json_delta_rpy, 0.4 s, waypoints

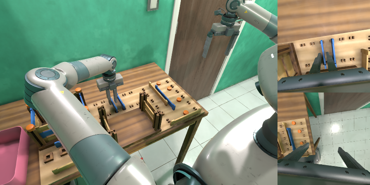R 506 -499 264, 0 0 -100, -37 -93 0, 128. L 677 80 49, 0 0 -100, -9 -100 0, 22. Camera 61 303 713, 62 -40 -68, -54 -84 1

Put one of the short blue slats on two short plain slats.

{"right": {"position": {"x": 0.2, "y": 0.3, "z": 0.2}, "rotation": {"roll": -0.2, "pitch": -0.2, "yaw": -0.5}}, "left": {"position": {"x": -0.3, "y": 0.7, "z": -15.7}, "rotation": {"roll": -0.2, "pitch": -0.3, "yaw": 0.2}}}
